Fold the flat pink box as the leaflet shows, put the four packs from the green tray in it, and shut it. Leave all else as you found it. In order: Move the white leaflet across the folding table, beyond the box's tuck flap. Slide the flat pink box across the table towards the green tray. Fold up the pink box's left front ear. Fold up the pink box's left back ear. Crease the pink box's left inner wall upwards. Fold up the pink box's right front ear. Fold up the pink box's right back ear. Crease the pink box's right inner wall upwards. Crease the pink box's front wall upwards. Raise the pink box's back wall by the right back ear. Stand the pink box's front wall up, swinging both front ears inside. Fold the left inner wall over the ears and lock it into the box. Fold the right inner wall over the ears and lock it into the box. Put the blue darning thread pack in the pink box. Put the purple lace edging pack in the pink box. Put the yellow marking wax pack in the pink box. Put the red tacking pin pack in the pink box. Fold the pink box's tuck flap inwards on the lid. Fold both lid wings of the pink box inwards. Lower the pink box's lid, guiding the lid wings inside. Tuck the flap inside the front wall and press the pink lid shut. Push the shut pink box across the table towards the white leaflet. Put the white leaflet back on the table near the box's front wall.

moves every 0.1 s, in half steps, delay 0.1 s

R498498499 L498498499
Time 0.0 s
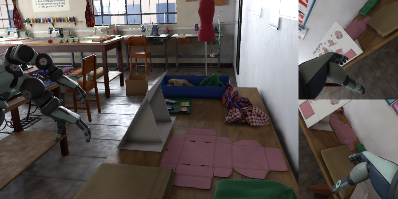C517 R432599473501600500600499510081t513490603i518589604m503590605r489590602e365552420 L414592551501600500400501491080t513510603i518411604m503411605r489410602e342547594

R498496499 L498496499
R498486499e502488501 L498486499e502488501
R497472501e502472501 L497472501e502474501
R497458501e502460501 L497458501e502460501
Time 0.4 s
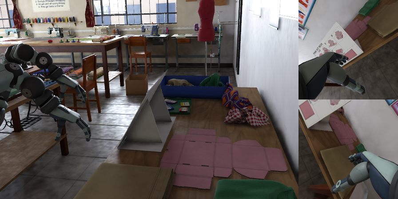C517 R433597473501600500600499510081t513490603i518589604m503590605r489590602e365551420 L414590551501600500400501491080t513510603i518411604m503411605r489410602e342546594

R498450499e501456503 L497450501e501456498
R498444499e499454504 L498444499e499452496
R498450499e499454504 L498450499e501454496
R497456501e501456503 L498456499e503456499
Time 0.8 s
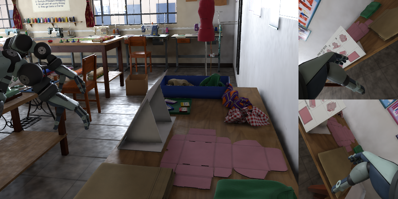C517 R432586473501600500600499510081t513490603i518589604m503590605r489590602e365542421 L414580551501600500400501491080t513510603i518411604m503411605r489410602e342537593

R497458501e502458501 L498458499e502458501
R498456499e502458501 L498456499e502458501
R498456499e502458501 L497456501e502458501
R498456499e502458501 L496456501e502458501
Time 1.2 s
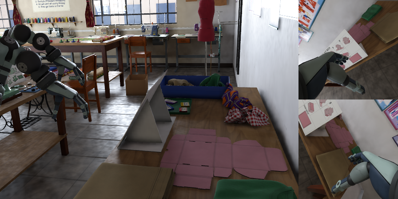C517 R432577473501600500600499510081t513490603i518589604m503590605r489590602e365533421 L414571551501600500400501491080t513510603i518411604m503411605r489410602e342528593

R497458501e502460501 L498458499e502458501
R498456499e502458501 L498456499e503458499
R498456499e502458501 L498456499e503458499
R498458499e502458501 L498458499e502458501
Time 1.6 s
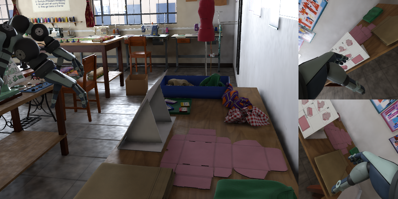C517 R432568473501600500600499510081t513490603i518589604m503590605r489590602e365524421 L414562551501600500400501491080t513510603i518411604m503411605r489410602e342519593

R497458501e502458501 L498458499e502458501
R497462501e504460499 L497464501e503460503
R498474499e505468498 L496474501e505466504
R498488499e505484498
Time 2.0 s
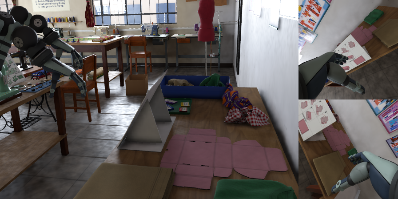C517 R432560473501600500600499510081t513490603i518589604m503590605r489590602e365515421 L414554551501600500400501491080t513510603i518411604m503411605r489410602e342511594

L498496499
hold
hold
hold
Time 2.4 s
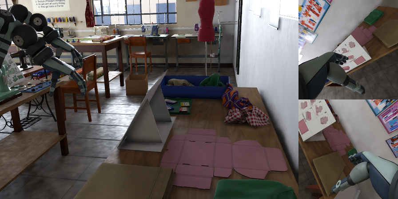C517 R433560473501600500600499510081t513490603i518589604m503590605r489590602e366513420 L414553551501600500400501491080t513510603i518411604m503411605r489410602e342508594

hold
B501503499
B504510496
R497498501 B507518492
B511526489
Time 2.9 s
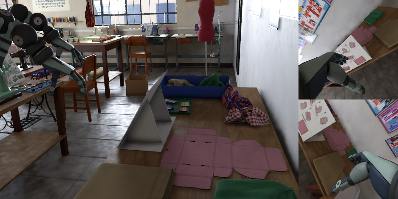C517 R433560473501600500600499509081t513490603i518589604m503590605r489590602e366513422 L415553552501600501400501491080t513510603i518411604m503411605r489410602e343508595

B514534487
B517541484
B519547481
B521552479
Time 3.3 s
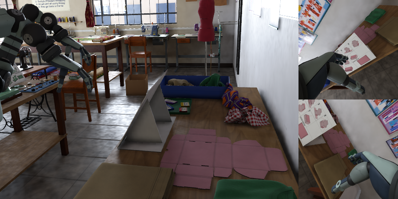C517 R436560484501600500600499505081t513490603i518589604m503590605r489590602e367513433 L422553564501600500400501495080t513510603i518411604m503411605r489410602e351508608

B523557477
B525561475
B527565474
B528566473
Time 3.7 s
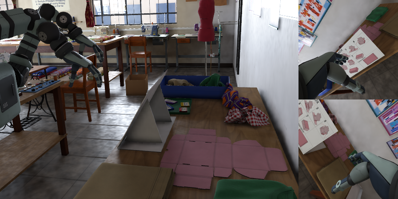C517 R442560500501600500600499498081t513490603i518589604m503590605r489590602e370513453 L433553580501600501400501502080t513510603i518411604m503411605r489410602e365508628

B528568472
B528568472
B528568473
B528567473
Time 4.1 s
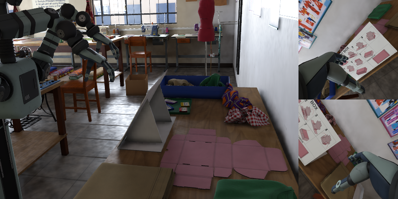C517 R452560518501600500599499490081t513490603i518589604m503590605r489590602e375513477 L449553599501600500401501510080t513510603i518411604m503411605r489410602e384508652

B527564474
B525561475
B523557477
B521551479
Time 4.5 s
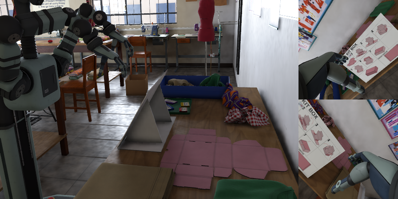C517 R461560535500600500598500483081t513490603i518589604m503590605r489590602e382513500 L465553616501600500402501518080t513510603i518411604m503411605r489410602e404508673

B519545482
B516539484
B513533487
B510525490
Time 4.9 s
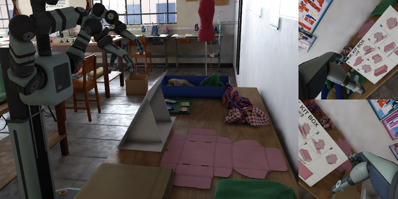C517 R469560546500600499597499477081t513490603i518589604m503590605r489590602e388513515 L476553626501600500403501523080t513510603i518411604m503411605r489410602e420508688

B507518493
B504509496
hold
hold
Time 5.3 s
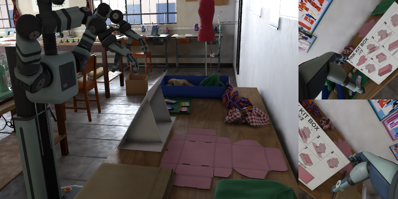C517 R472560550500600499597499476081t513490603i518589604m503590605r489590602e390513522 L480553630501600500403501524080t513510603i518411604m503411605r489410602e427508694

hold
hold
hold
R528506529501500504500t500502501i500498501m500498500r500498500 L495520521500520500500
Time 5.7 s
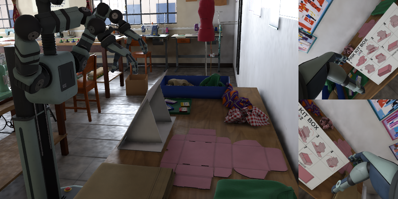C517 R471560549501600500597499476081t513490603i518589604m503590605r489590602e390513522 L480553629501600500403501524080t513510603i518411604m503411605r489410602e427508693

R555514554502500507500t500505501i500495501m500495500r500495500 L487538538500538500500
R570520572501500509500t500508501i500492501m500492500r500492500 L486548552500548500500
R569518573501498509500t500509500i500491500m500490500r500490500 L487548555499548502500
R567518568501498509500t500510500i500490500m500489500r500490500 L484548550499548502500
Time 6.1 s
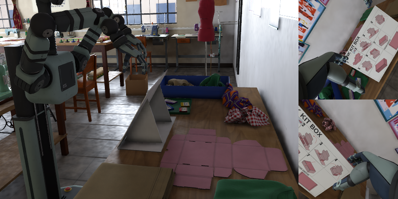C517 R482563560495600501597505476073t513496605i518582606m503583605r490583602e401512531 L478561637501600501413501549080t513510603i518411604m503411605r489410602e427516706

R566518564502500507500t500511500i500490500m500489500r500490500 L482546545500548500500
R567516562502500507500t500511500i500490500m500489500r500489500 L481546542500548500500e506580561
R567516562503500510500t500504500i500499500m500499500r500494500 L482546545500548500500e507582553
R569518563503500510500t501514499i500493500m500497500r500495500 L486548546500548500500
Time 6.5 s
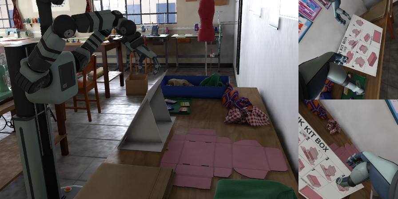C517 R497566573488599502596512477048t513509604i518569605m503569605r490570602e415515549 L475571646500600500434500575080t513510603i518411604m503411605r489410602e427531721

R563518561502500507500t500501500i500498500m500497500r500499500 L486544544500544500500
R537508539501498503500t500501500i500499500m500499500r500498500 L489526526500528500500
Rt500512498i500492499m500494499
R496494494t499500500i500498500m500498500
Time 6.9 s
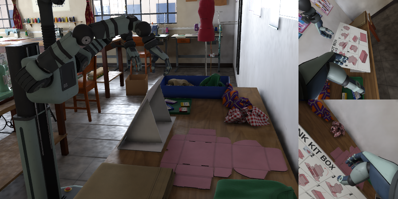C517 R508570584483598503596517477041t513514604i518567606m503568605r490567602e426525572 L474579654500600499455501589080t513510603i518411604m503411605r489410602e426543729

R494496492t500497500m500498500
Ri500503500
R497506501t500501500i500498500m500498500r500498500
R498528499t500504500i500495500m500495500r500495500 L499500502
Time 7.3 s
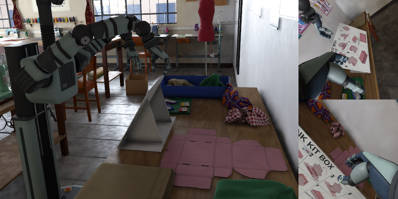C517 R507569583483599503596517477039t513514604i518565605m503565605r490566602e426525572 L473578653501600500455500589080t513510603i518411604m503411605r489410602e426543728

R497550497i500495500r500495500
R489558496t500504500i500495500m500495500r500495500
R481548500t500503500i500495500m500495500r500495500
R482526502t500503500i500495500m500495500r500495500
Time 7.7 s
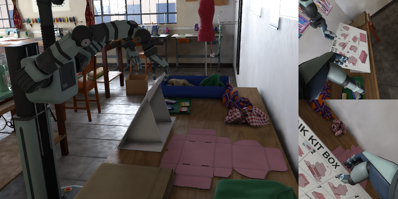C517 R507579583483599503596517477028t513519604i518559605m503559605r490560602e427526566 L473578654500600500455500589080t513510603i518411604m503411605r489410602e426543728

Rt500503500i500495500m500495500r500495500
Rt500504500i500495500m500495500r500495500
Rt500504500i500495500m500495500r500495500
Rt500504500i500494500m500495500r500495500
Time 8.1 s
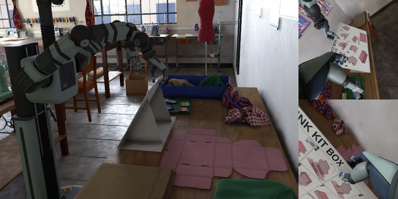C517 R505581584484599503596517477018t513522604i518552606m503553605r490554602e427526563 L473578654500600500455500589080t513510603i518411604m503411605r489410602e426543728

Rt500504500i500494500m500495500r500494500
Rt500504500i500494500m500495500r500494500
Rt500504500i500494500m500495500r500494500
Rt500504500m500495500r500494500
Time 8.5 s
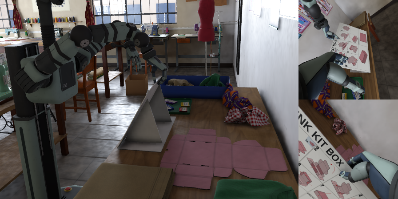C517 R505581584484599503596517477006t513527604i518545606m503547605r490547603e427526563 L473578654500600500455500589080t513510603i518411604m503411605r489410602e426543728

Rt499504500i500498499m500496500
R496494499t500501500i500497499m500499500
R498488499t501512496i499491497m500498498r500497499
R499484497t503523490i498486494m500494496r501495498
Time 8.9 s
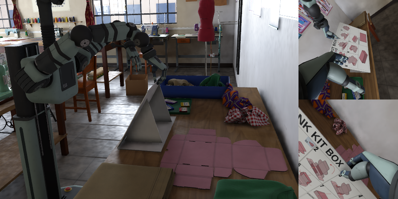C517 R505581584483599503596517477002t513529605i518543606m503543606r489543603e427525563 L473578654500600500455500589080t513510603i518411604m503411605r489410602e426543728

R499484497t504530484i498481491m501492495r501494497
Ri497483491m501493496r501494497
Rt504531484i495482490m501492496
hold
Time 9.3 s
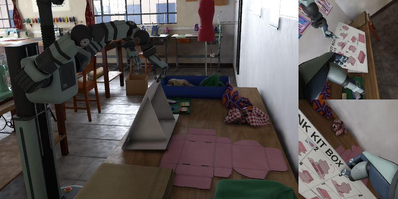C517 R506579584483599503596517478000t513531604i518541605m505542604r489542603e427525564 L473578654500600500455500589080t513510603i518411604m503411605r489410602e426543728

hold
hold
R496498499
R495498496
R493498495
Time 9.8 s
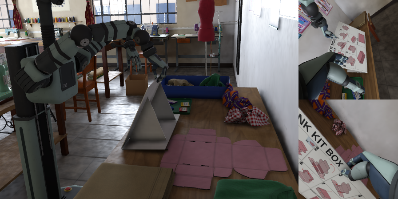C517 R506578584483599503596517478000t513531604i518541605m507541604r489542603e427525564 L473578654500600500455500589080t513510603i518411604m503411605r489410602e426543728

hold
Ri497482491m497491496r501494497
R496498499
R496496499
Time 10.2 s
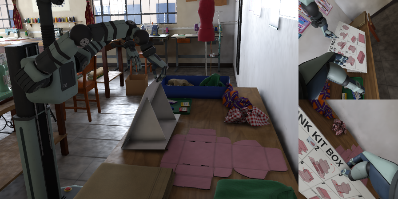C517 R505578584483599503596517478000t513531604i518541605m506542605r489542602e426525564 L473578654500600500455500589080t513510603i518411604m503411605r489410602e426543728

R494480498m500493496r502493497
R492462497
R493452478
R493456453
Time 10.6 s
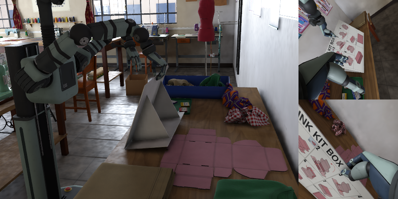C517 R505575583483599503596517477000t513531604i518541605m502541605r489540602e426524565 L473579654500600500455500589080t513510603i518411604m503411605r489410602e426543728

R497466425
R500478411t504531483i497481490m502495497r501497498
R501486403
R500486404
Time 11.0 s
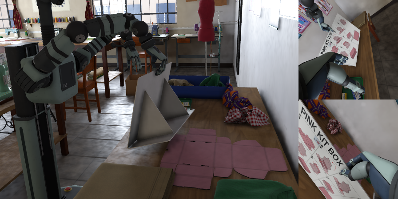C517 R505568571484599503596517477000t514531604i518541605m503540604r490538601e423521560 L473578654500600500455500589080t513510603i518411604m503411605r489410602e426543728

R501486407t503531483r500499499
R500486411
R498490440
R496496475
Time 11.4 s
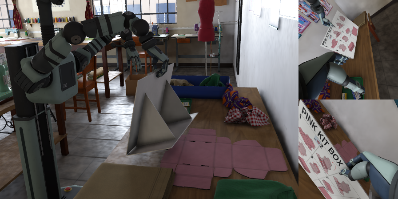C517 R506566551484599504596517477000t514531604i518541605m504540604r490539601e423522552 L473578654500600500455500589080t513510603i518411604m503411605r489410602e426543729

R495498496
R496498501
hold
R496490499e508502507 L496492499e503490497
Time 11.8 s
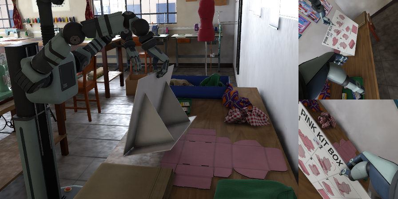C517 R506565548484599503596517477000t514531604i518541605m504540604r490539601e423522551 L473578654500600500455500589080t513510603i518411604m503411605r489410602e426543729

R496476499e508486507 L496476499e503476497
R496460499e506468506 L496460499e503460497
R494446500e506460508 L496448499e503450497
R494440500e506458513 L496442499e504446495
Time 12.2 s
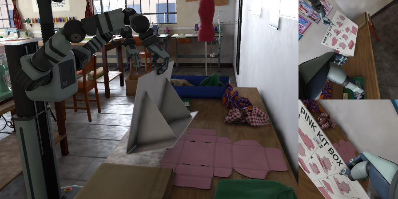C517 R506561548483599503596517477000t514531604i518541605m504541604r490539601e423518552 L473574654500600500455500589080t513510603i518411604m503411605r489410602e426539728

R496448501e505460510 L496448499e504450495
R496454499e504460506 L498454499e503454497
R497458497e503460503 L498458499e503454497
R495456496e503460503 L496456499e503454497
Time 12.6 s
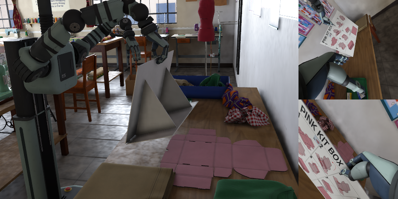C517 R506550548484599503596517477000t514531604i518541605m504541604r490539601e423509553 L473563654500600500455500589080t513510603i518411604m503411605r489410602e426529728

R494462498e503462499 L494462498e503458499
R494474500m500494497r500499500e504470495 L496476499e504470499
hold
hold
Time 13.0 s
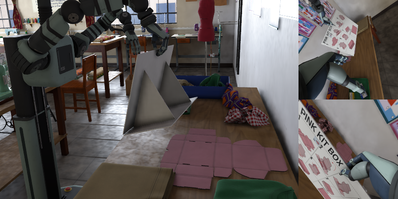C517 R506543548484599503596517477000t514531604i518541605m504541604r490539601e423500552 L473556654500600500455500589080t513510603i518411604m503411605r489410602e426521728

hold
hold
R494496498 L494496498
B502500500
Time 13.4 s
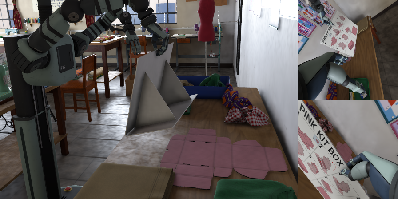C517 R506543548483599503596517477000t514531604i518541605m504541605r490540602e423500552 L474556654500600500455500589080t513510603i518411604m503411605r489410602e426521729

B507500500
B514500500
B522500501
B530500501
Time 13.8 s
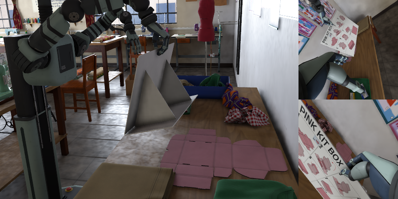C517 R508542548484599503596516477000t514531604i518541605m504541605r490540602e426500551 L475556653501600500455500589080t513510603i518411604m503411605r489410602e429521728

B537500501
B543501501
B547501501
B552501501
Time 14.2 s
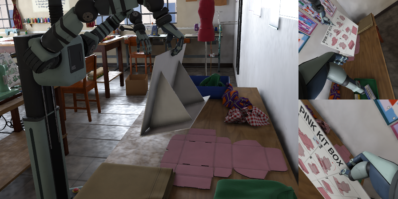C517 R523543544483599503596517478000t514531604i518541605m504541605r490540602e440501548 L490556650500600500455500589080t513510603i518411604m503411605r489410602e443521724

B555500501
B557501502
B557501502
B556501501
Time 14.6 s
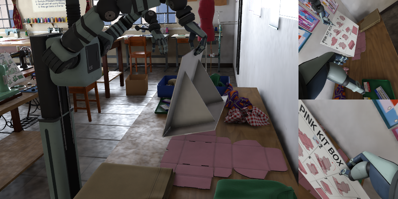C517 R545543540484599503596517478000t514531604i518541605m504541605r490540602e462500543 L512556645500600500455500589080t513510603i518411604m503411605r489410602e464521720

B555500501
B553500501
B550501501
B545501501
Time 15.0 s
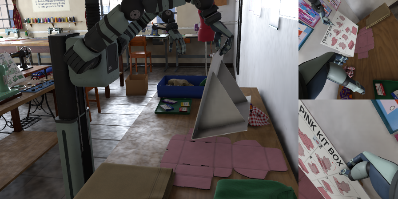C517 R568543535484599503596517478000t514531604i518541605m504541605r490540602e485500538 L534556640500600500454500589080t513510603i518411604m503411605r489410602e486521715

B539501501
B533500501
B526500501
B519500501
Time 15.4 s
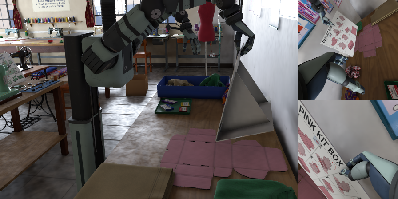C517 R585543532483599503596517479000t514531604i518541605m504541605r490540602e501500534 L551556637500600500454500589080t513510603i518411604m503411605r489410602e502521711

B511500500
hold
Rt502531483r500498499
hold
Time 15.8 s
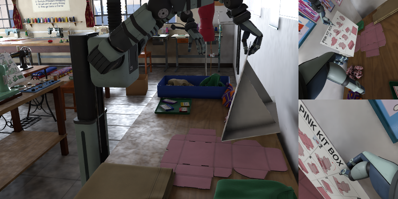C517 R590543531483599503596517479000t514531604i518541605m504541605r490540602e507500533 L556556636500600500454500589080t513510603i518411604m503411605r489410602e507521710

hold
hold
hold
hold
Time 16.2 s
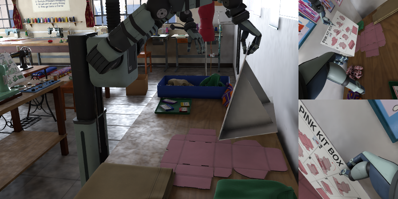C517 R590543531484599503596517479000t513531604i518541605m504541605r489540602e507500533 L555556636500600500454500589080t513510603i518411604m503411605r489410602e507521710

hold
hold
L493524459500506500500
L492548421500514500500
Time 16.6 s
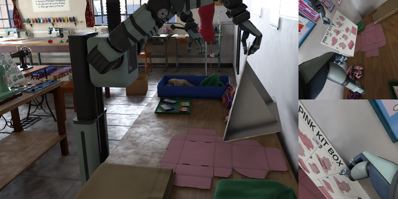C517 R590543531484599503596517479000t513531604i518541605m504541605r489540602e507500533 L555556636500600500454500589080t513510603i518411604m503411605r489410602e507521710

L493562400500516500500
L493562400500516500500
L491562399498518499500
L489560400498518499500
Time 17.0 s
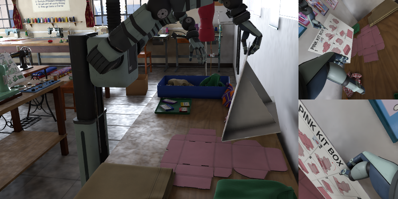C517 R590543531483599503596517479000t513531604i518541605m504541605r489540602e507500533 L555567618500600501463499593080t513510603i518411604m503410605r489410602e516516702

L488560402498516499500
L491562401498516499500e571504415
L492560402498516499500e568514410
L492560402498516499500e563520406
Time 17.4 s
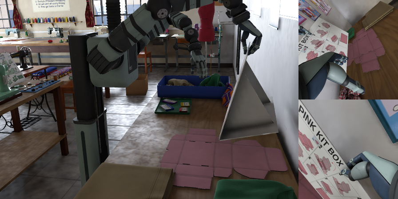C517 R590543531484599503596517479000t513531604i518541605m504541605r489540602e507500533 L553580598500600500475500597080t513510603i518411604m503410605r489410602e530514686

L492560402498516499500e556524403
L490562403498516499500e548530400
L489560405498516499500e541536398
L491560406498516499500e534540399
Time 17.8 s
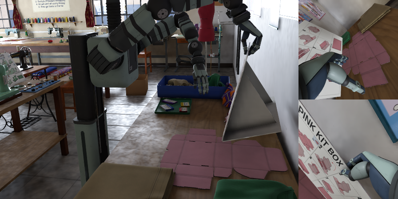C517 R590543531484599503596517479000t513531604i518541605m504541605r489540602e507500533 L552593578500600500486500599080t513510603i518411604m503410605r489410602e541518666

R496498501 L492558404498518499500e525546399
L492560404499518497500e517550398
L492564408499516497500
L493570413498514499500
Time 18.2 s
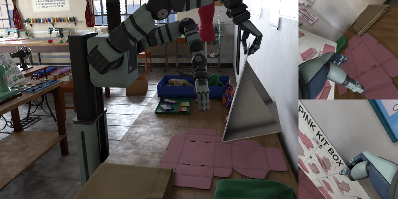C517 R590543530484599503596517479000t513531604i518541605m504541605r489540602e507500533 L551606557500600500499500600080t513510603i518411604m503410605r489410602e546527645

L493580423500514500500
Ri498482491r501497499 L492586433500514500500
L492594444498512499500
L493596453498510499500
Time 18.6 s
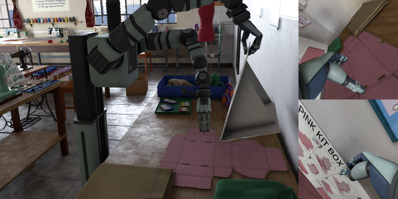C517 R590543530484599503596517479000t513531604i518541605m504541605r489540602e507500533 L550623541500600500510500600080t513510603i518411604m503410605r489410602e545540625

L494582468498506499500
L497562484498504499500
L499534497
hold
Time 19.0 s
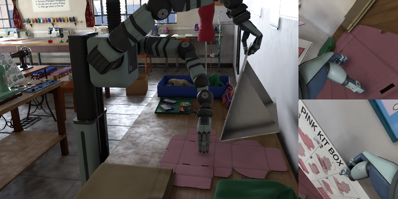C517 R590543530484599503596517479000t513532604i517542605m504541605r490539602e507500533 L549640533500600499515501599080t513510603i518411604m503410605r489410602e541553615

hold
hold
L497506503
L499508508
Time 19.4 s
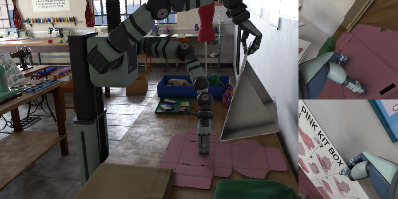C517 R590543531484599503596517479000t513532604i517542605m504541605r490539602e507500533 L549641533500600498515502599080t513511603i518411604m504411605r489410602e541554615

L504508529m500499501e509504518
L509508552e518500540
L514508569m500501501e522496550
L516508574m499503501e520494556
